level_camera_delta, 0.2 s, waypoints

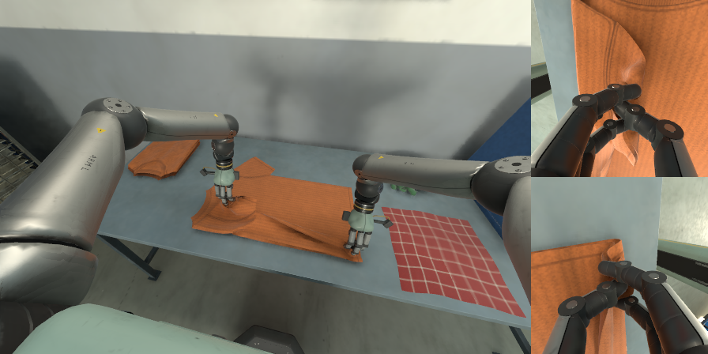R 309 644 287, -10 87 -49, -18 -50 -85, 0, tips 0 0 140, 23 -13 139, 0 15 149, -23 -7 141. L -156 599 470, -4 96 -26, 19 27 95, 0, tips 0 3 142, 23 14 139, 0 -11 150, -23 10 140. Base. Head 12 45. Camera 694, 0 71 71, 100 0 0

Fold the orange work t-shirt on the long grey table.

R502509510494500501500t500517489i500500500m500476489r500497497 L506536529500500500501t500481488i500500500m500527487r500502499 B500501500
